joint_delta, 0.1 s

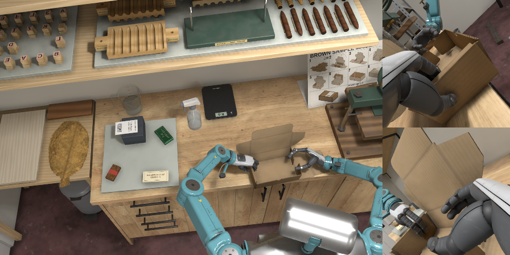R joints 76 38 -122 63 44 57 116, 516 -122 88, -27 96 -11, 95 28 10, 46, tips 15 16 124, 21 77 125, 4 77 125. L joints 87 28 -113 65 -24 46 89, 524 81 42, 0 -24 -97, 0 97 -24, 6, tips 16 -43 122, 21 -65 126, 4 -64 125. Torso joints 383. Base. Camera -240 290 1676, 54 2 -84, -8 -99 -8

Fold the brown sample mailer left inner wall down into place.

R489492503484500506499501t500500500i500500500m500500500 L498499500498500500499494t501495498i500505499m501502500
